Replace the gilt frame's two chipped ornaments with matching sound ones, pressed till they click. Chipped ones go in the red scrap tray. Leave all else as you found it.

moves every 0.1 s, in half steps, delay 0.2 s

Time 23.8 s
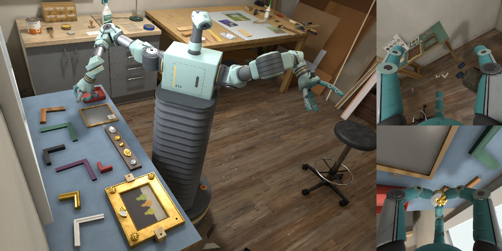C538 R367739592456590498421460454026t500478632i518510632m483510632e400662656 L662652507548546426415503447142t500582647i571459647m429459647e591611499

R503514658529490488500e554402526
R504520646523488487500e536396504
R503524629519488488500e519406488
R501520600512490490500e513434488
R501516572e509464494
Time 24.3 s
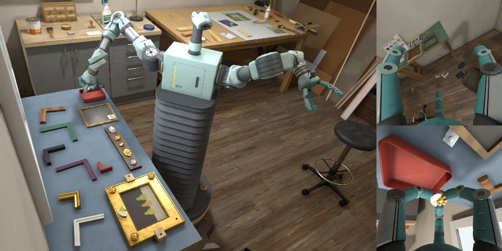C538 R367742623461591513422475442026t500478632i518510632m483510632e413647666 L662652507548546426415503447142t500582647i571459647m429459647e590612499

R501510541503496497500
hold
hold
hold
hold
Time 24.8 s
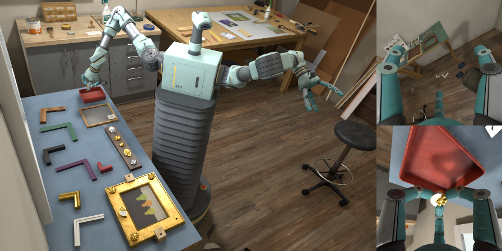C538 R367745635464592515424480438026t500478632i518510632m483510632e415639665 L662652507548546426415503447142t500582647i571459647m429459647e590612499

hold
hold
R500498500
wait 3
R501500496
R503502488500498500500
R499512484
R496522481500496502500
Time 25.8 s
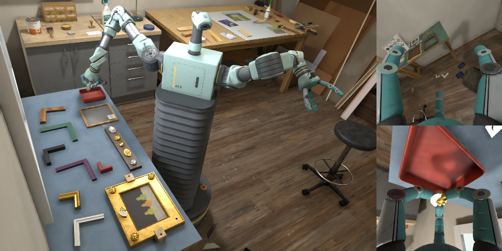C538 R367745635464592515424481438026t500478632i518510632m483510632e415639665 L662652507548546426415503447142t500582647i571459647m429459647e590612499

R490534488
R487540495
R485540505
R487534505
R491526506
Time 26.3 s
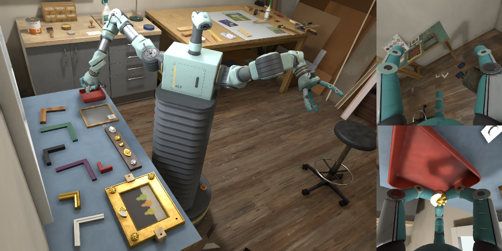C538 R365751632463592515425480437026t500478632i518510632m483510632e411643663 L662652507548546426415503447142t500582647i571459647m429459647e590612499

R495518505
hold
hold
hold
hold
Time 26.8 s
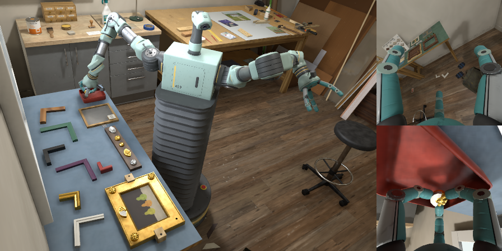C538 R363756632463592515425480437026t500478632i518510632m483510632e408648662 L662652507548546426415503447142t500582647i571459647m429459647e590612499

Rt500507497i489496494m510495494
Rt500501500i499500500m501500500
Rt500498500i501501500m499501500
Rt500497500i503501500m498501500
Rt500496499i503501499m497502499
Rt500494500i506503500m494503500
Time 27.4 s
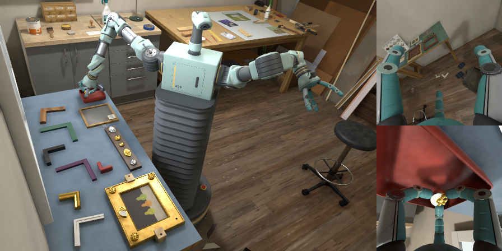C538 R363756632463592515425480437029t500477633i520511633m481511633e408648662 L662652507548546426415503447142t500582647i571459647m429459647e590612499

Ri505503500
Rt500497500i503502500
hold
hold
hold
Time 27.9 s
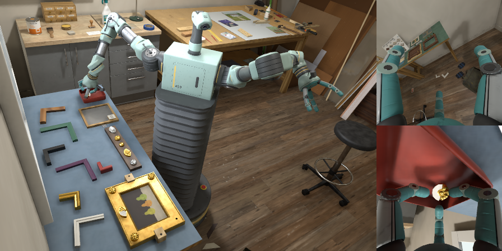C538 R363756632463592515425480437042t500471632i525514632m475514633e408648662 L662652507548546426415503447142t500582647i571459647m429459647e590612499

hold
R504494501e505500505
R504488501e507496506
R509478498e511490506
R513468495500502500500
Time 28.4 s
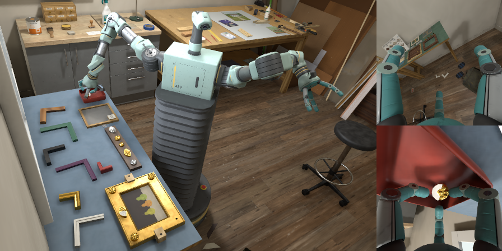C538 R363756632463592515425480437042t500470632i525514632m475514633e408648662 L662652507548546426415503447142t500582647i571459647m429459647e590612499

R518458483498506502500
R520448463495510503500
R518444436489518506500
R513442409481528510500e491504494
R506448385473534513500e478526489
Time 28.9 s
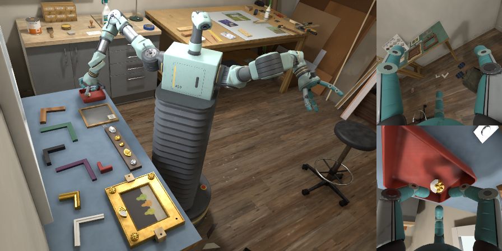C538 R366749628463592514423478440042t500470632i525514632m475514633e410644663 L662652507548546426415503447142t500582647i571459647m429459647e590612499

R502456365466538513500e465542484
R506468356461538512500e453556472
R514480350460536506500e443562461
R526488350459534499500e438564446
R540492351463530490500e433558430
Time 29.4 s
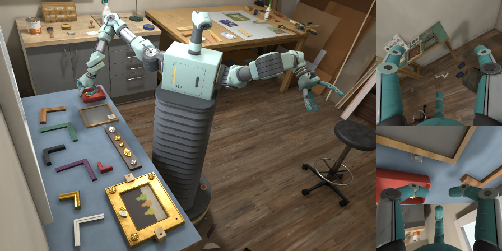C538 R367740603458591505414462466042t500470632i525514632m475514633e405649660 L662652507548546426415503447142t500582647i571459647m429459647e590611499

R558494355469530483500e430554418
R571496360474528476500e430552407
R584496367480528471500
R595496373484528468500
R603498381488528469500
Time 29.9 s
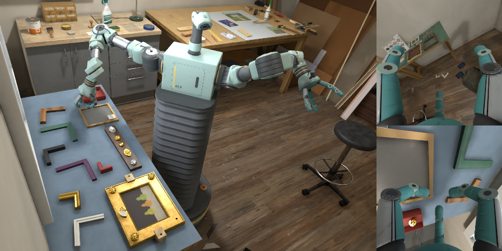C538 R377740573466594492406466495042t500470632i525514632m475514633e392661646 L662652507548546426415503447142t500582647i571459647m429459647e590611499

R612498387492528470500
R620504397496530471500
R626512406500530471500
R632522418503532476500
R637530431507534479500
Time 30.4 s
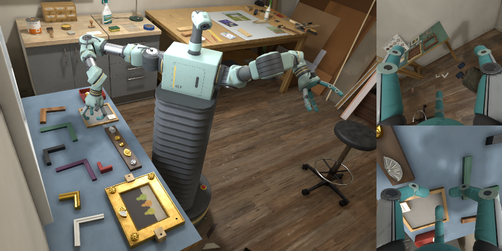C538 R399740549486599491402487516042t500470632i525514632m475514633e380667620 L662652507548546426415503447142t500582647i571459647m429459647e590611499

R634536445508534483500e497532340
R624536457507532485500e509530355
R603532469506526489500e515532381
R578522482506520493500e514528413
R549512490503512495500e511520447
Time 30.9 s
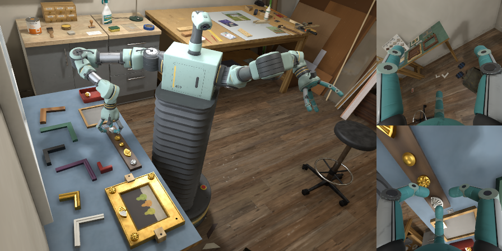C538 R426747536497600498407498538042t500470632i525514632m475514633e377673587 L662652507548546426415503447142t500582647i571459647m429459647e591611499

R525504497
R510500500500502498500
hold
hold
hold
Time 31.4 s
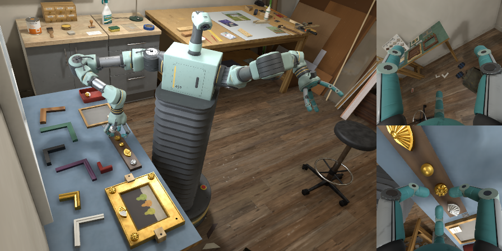C538 R434749534500600500410500544042t500470632i525514632m475514633e379677576 L662652507548546426415503447142t500582647i571459647m429459647e591611499

R498504502t500498500i503502500m497502500
R496510501
R493520503
R493528503
R495532503
R497530503
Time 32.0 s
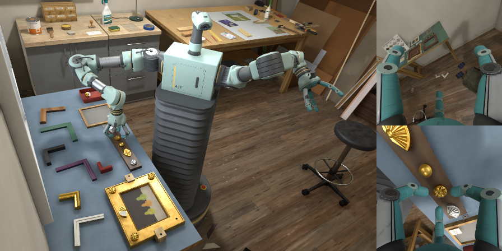C538 R434752534500600500410500544048t500469632i528516632m472516633e379677576 L662652507548546426415503447142t500582647i571459647m429459647e591611499

R500524502
R500516502
hold
hold
hold
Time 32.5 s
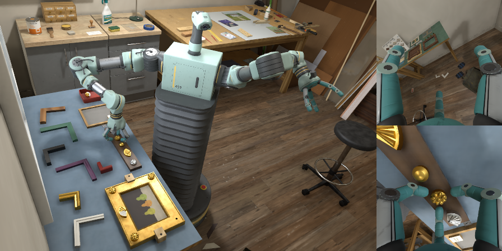C538 R433757534500600500410500544048t500469632i528516632m472516633e380680576 L662652507548546426415503447142t500582647i571459647m429459647e591611499

hold
Rt500504500i495497500m504498499
hold
Rm504497500
Rt500506500i496498500m504498500
Ri496498500m504498500
Ri496498500m504498500
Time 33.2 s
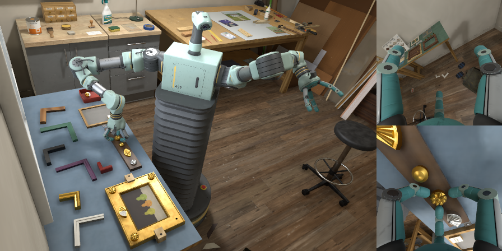C538 R433758534500600500410500544040t500472632i524514632m476514632e380680576 L662652507548546426415503447142t500582647i571459647m429459647e591611499

Rt500503500i496498500m504498500
Rt500497500i496498500m504498500
Ri496498500m504497500
Rt500500499i499499499m501499499
Rt500505498i495497496m505497496
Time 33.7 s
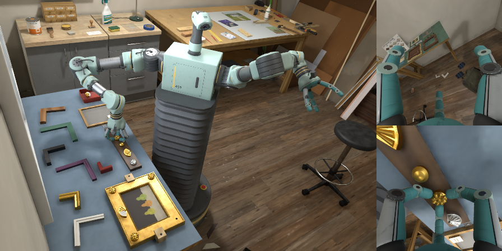C538 R433757534500600500410500544029t500477633i519511633m481511633e380680576 L662652507548546426415503447142t500582647i571459647m429459647e591611499

Rt500507497i493496495m507496495
Rt500506498
R502494500
R502486502i493496497
R502478502
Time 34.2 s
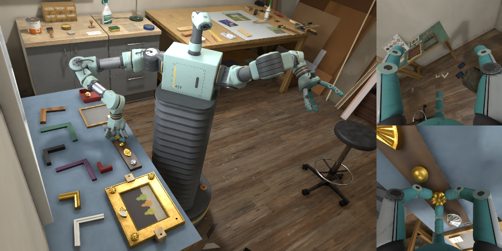C538 R433758534500600500410500544026t500477632i517510632m482510631e380680576 L662652507548546426415503447142t500582647i571459647m429459647e591611499

R502470502
R502464502
R502462502
R500466502
R500476502
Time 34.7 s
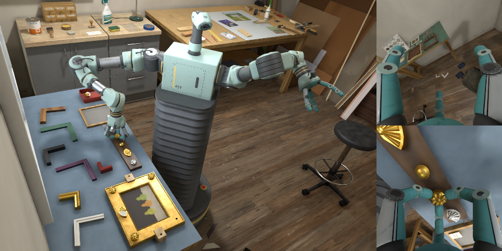C538 R433754534500600500410500544026t500477632i517510632m482510631e379679576 L662652507548546426415503447142t500582647i571459647m429459647e591611499

hold
hold
hold
hold
R508492491498500502500
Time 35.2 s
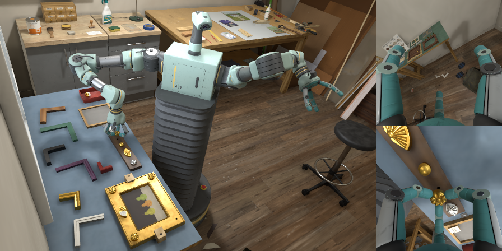C538 R433749534500600500410500544026t500477632i517510632m482510631e379677577 L662652507548546426415503447142t500582647i571459647m429459647e591611499

R516486481495500503500t500506497i493497496m507497497
R533474460491500504500
R547464441487500503500
R556456428483500504500
R559456425483500504500
R548462439485502505500
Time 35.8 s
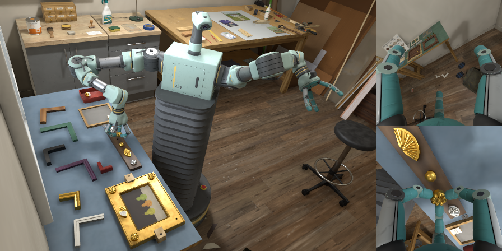C538 R437746528498600496410500544026t500478632i517510632m482510632e381677570 L662652507548546426415503447142t500582647i571459647m429459647e591611499

R536472455
R520482476494500501500
hold
hold
hold
